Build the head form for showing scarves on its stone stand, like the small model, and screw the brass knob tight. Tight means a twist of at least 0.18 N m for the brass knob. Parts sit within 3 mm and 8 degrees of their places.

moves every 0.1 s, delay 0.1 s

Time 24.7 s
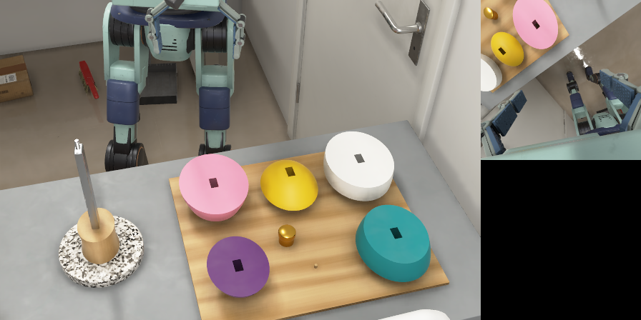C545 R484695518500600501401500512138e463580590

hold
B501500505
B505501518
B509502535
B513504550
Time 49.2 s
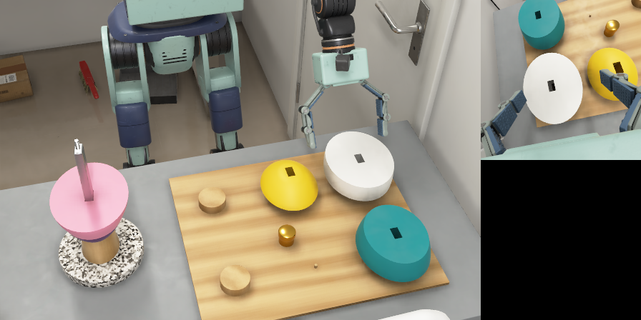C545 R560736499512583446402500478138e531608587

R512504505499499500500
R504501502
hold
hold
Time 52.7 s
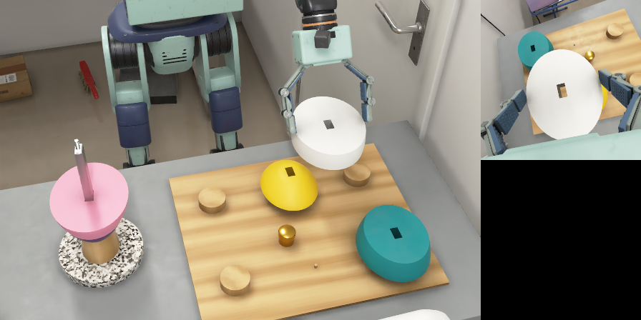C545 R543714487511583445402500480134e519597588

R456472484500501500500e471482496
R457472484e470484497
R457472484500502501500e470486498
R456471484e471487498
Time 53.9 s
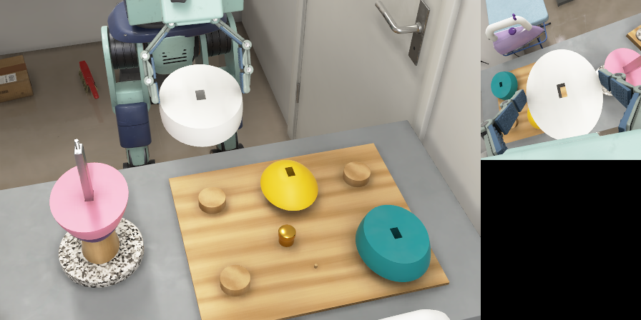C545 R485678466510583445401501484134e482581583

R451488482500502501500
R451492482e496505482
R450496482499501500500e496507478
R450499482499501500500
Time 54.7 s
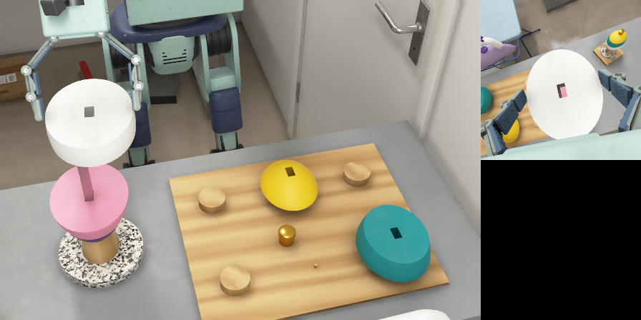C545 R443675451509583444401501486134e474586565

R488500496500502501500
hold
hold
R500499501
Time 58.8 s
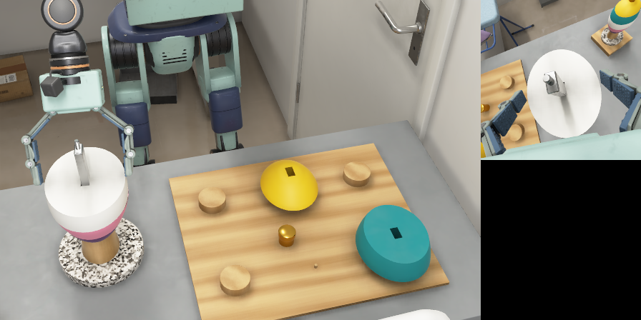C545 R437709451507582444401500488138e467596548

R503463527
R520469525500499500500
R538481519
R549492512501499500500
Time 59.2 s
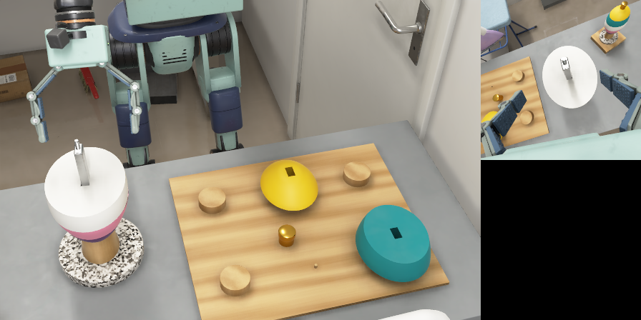C545 R443695462508582443401500487138e468586563

R553499508501498500500
R554503505e518498511
R554505504e520500507
R554509502500499500500e520502502
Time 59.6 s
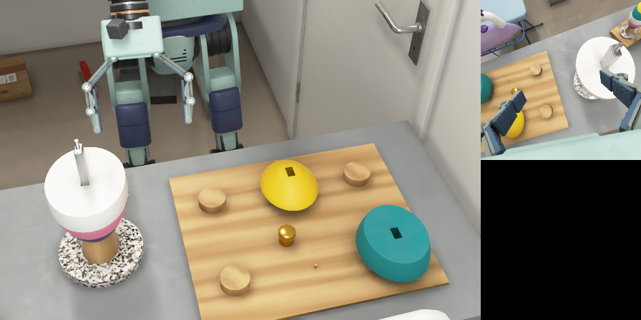C545 R466694465508582444401500485138e475583571

R552513501500498499500e521505498
R551517499e522508494
R551519497500499500500e524510491
R550520496500498500500e525512489
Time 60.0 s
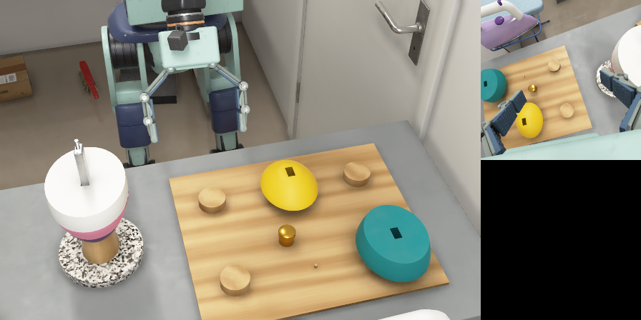C545 R488701465509582444401500484138e485585571

R550521496e527514489
R550521496e530516491
R550521496500499500500
R549521496500498500500
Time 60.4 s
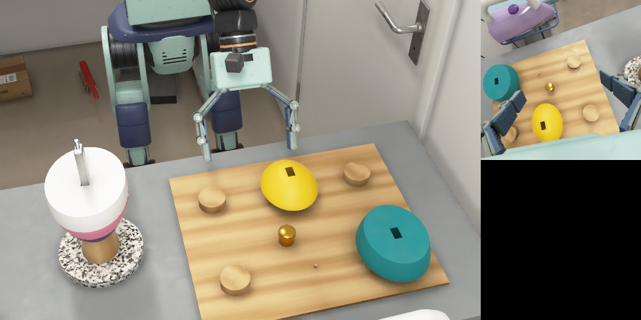C545 R510710463510582444402500482138e498592566

R550521496
R549520496
R549521497500499500500
R550522497500498500500
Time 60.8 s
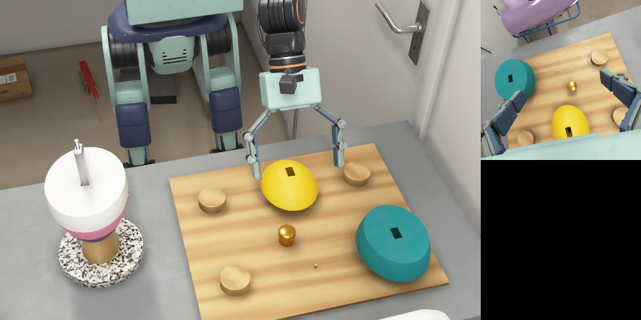C545 R532720460511583445402500481138e515603565

R548521496
R549521496e534538506
R548521496499499499500e531539507
R547520496499498499500
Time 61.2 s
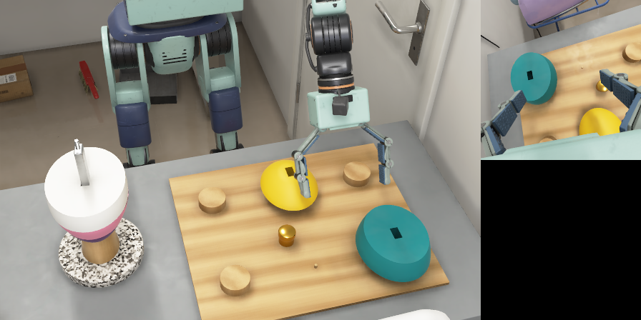C545 R554729458511583445402499479138e531619567

R544519497
R535515498500499500500
R524511498
R512505499
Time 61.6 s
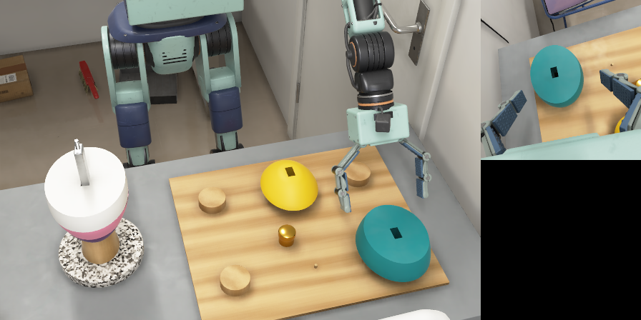C545 R571737457512583445402499478138e542636570

hold
R500499500
hold
hold
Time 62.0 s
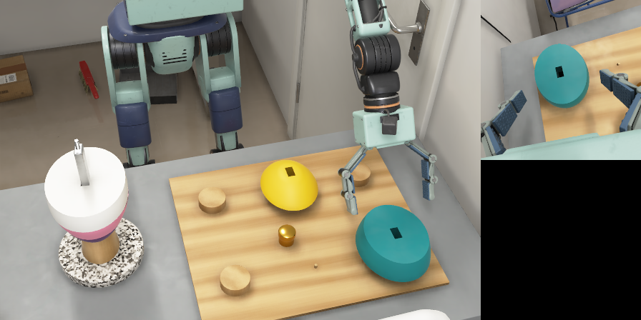C545 R573738457512582445403500478138e543638570

hold
R500500499
R500500498
hold
hold
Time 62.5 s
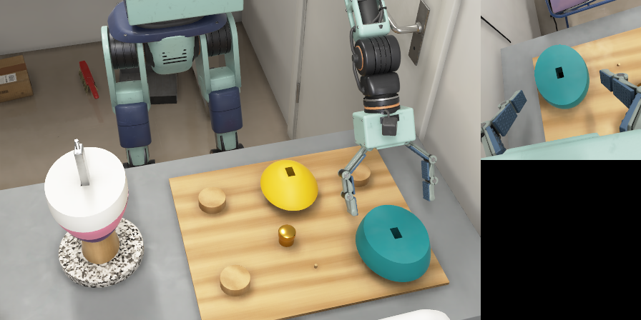C545 R573738456513582445403500478138e542638569

hold
R501507495
R502514490
R503520486500501500500
R503521484
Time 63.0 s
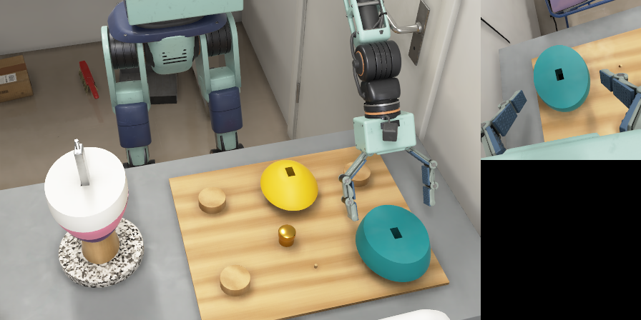C545 R573741454512582445403500478138e543642567

R503520485
R502517488
R502513491
R501511493
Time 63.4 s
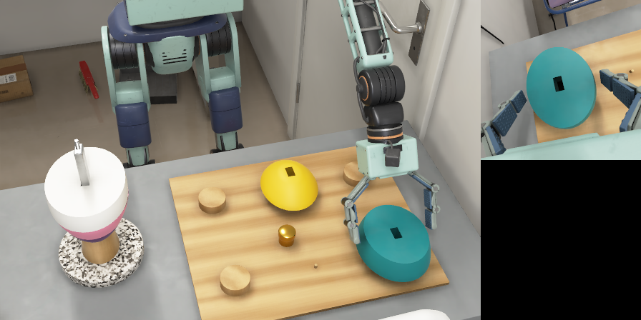C545 R574749448512583445402500479138e542652561

R501505496
R500502499500501500500
hold
R500500500500500500460
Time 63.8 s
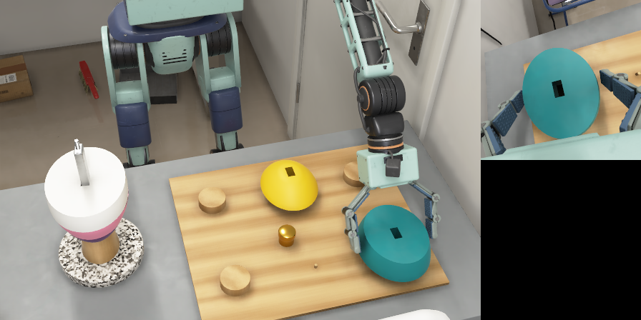C545 R575752446512582445402500479138e542655559

R500499500500500500460
R500500500500500500460
R500500500500500500490
R500501500500500500490
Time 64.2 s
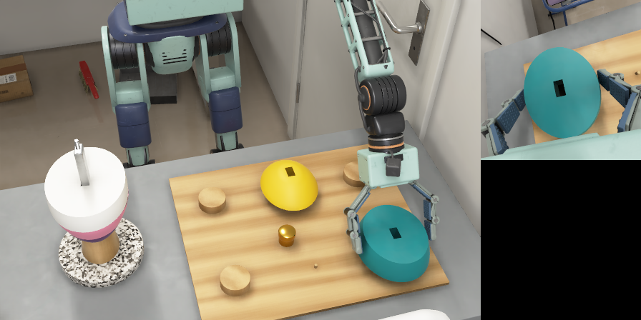C545 R575752446511582445402500479132e542655559

R500501500500500500490
hold
hold
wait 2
R500488499
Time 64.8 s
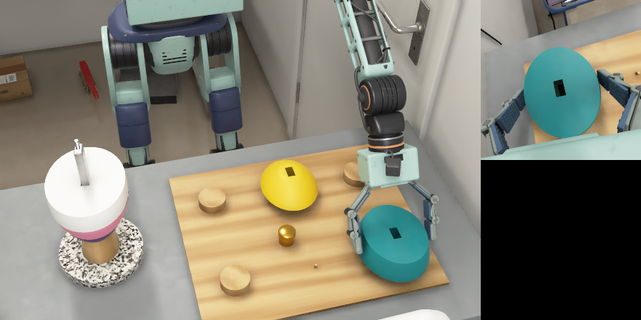C545 R575752446512582445402500479131e542655559

R499474499e501486507
R495457499
R488451501
R474454501
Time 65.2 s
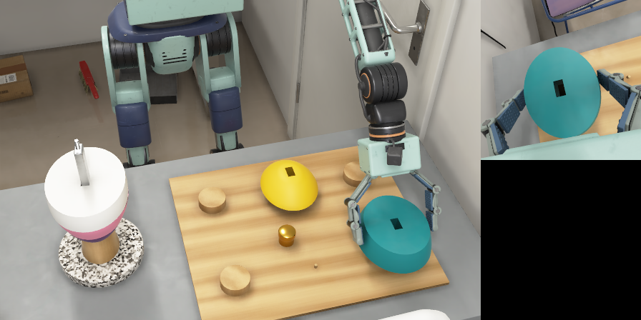C545 R574742446512582445402500479131e542649561

R462463500500501500500
R455468499
R454470500
R453471501500501501500e480465502
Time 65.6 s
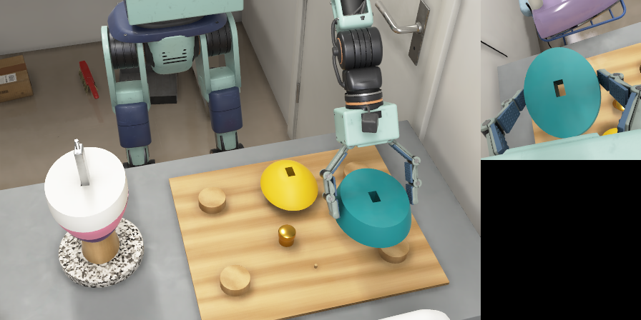C545 R559725446512582444402500480131e535629563

R453472501500502501500e480469502
R453473501e477470501
R453472500501501500500e475471500
R453472500501501500500e475473501
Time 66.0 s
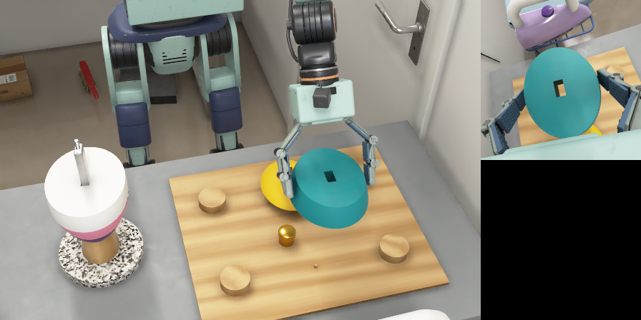C545 R538713447511582444402500481131e525614564

R452471500500502500500e475475502
R453472501
R452471500
R453472500501501500500
